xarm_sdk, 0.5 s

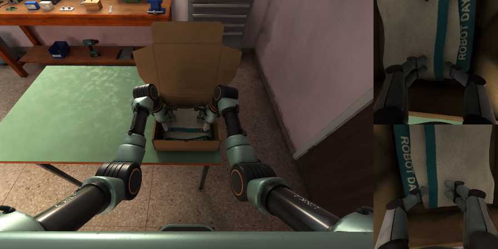R 594 -66 68, 7 34 -94, 100 -4 6, 34, tips 0 -26 146, 12 25 147, -12 25 147. L 597 74 71, 7 -34 -94, -100 -1 -7, 34, tips 0 26 146, 12 -25 147, -12 -25 147. Base. Head 0 54. Camera 127 0 733, 58 0 -81, 0 -100 0
right.set_servo_cartesian([594.5, -65.6, 68.3, 176.5, -19.8, 89.2])
right.set_gripper_position(227)
right.move_thumb(0.0, -25.9, 145.6)
right.move_index(11.5, 24.8, 146.9)
right.move_middle(-11.5, 25.0, 146.7)
left.set_servo_cartesian([597.5, 74.4, 70.5, -175.8, -19.8, -90.9])
left.set_gripper_position(226)
left.move_thumb(0.0, 25.7, 145.5)
left.move_index(11.5, -25.0, 146.7)
left.move_middle(-11.5, -24.7, 146.7)
base.move(0.0, 0.0, 0.0)
head.move(0.1, 54.4)

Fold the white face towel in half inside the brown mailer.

right.set_servo_cartesian([587.7, -65.9, 59.0, 176.6, -19.8, 89.2])
right.set_gripper_position(228)
right.move_thumb(0.0, -25.6, 145.6)
right.move_index(11.5, 24.3, 146.8)
right.move_middle(-11.5, 25.3, 146.6)
left.set_servo_cartesian([591.4, 74.7, 61.0, -175.8, -19.8, -90.9])
left.set_gripper_position(229)
left.move_thumb(0.0, 25.8, 145.4)
left.move_index(11.5, -25.3, 146.6)
left.move_middle(-11.5, -24.2, 146.7)
base.move(0.1, 0.0, 0.0)
